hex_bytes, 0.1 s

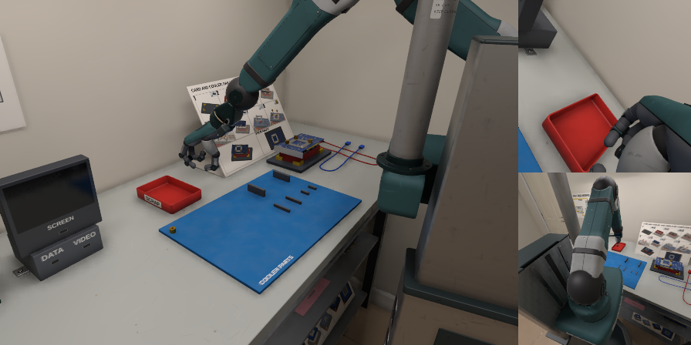R -146 378 805, 0 100 0, -93 0 36, 14, tips 17 26 107, 17 67 108, 6 43 74. Base. Camera 478, 1 43 90, 100 -2 0

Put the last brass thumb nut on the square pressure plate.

800800800800800800DB38008008008008008008008008008028008AB
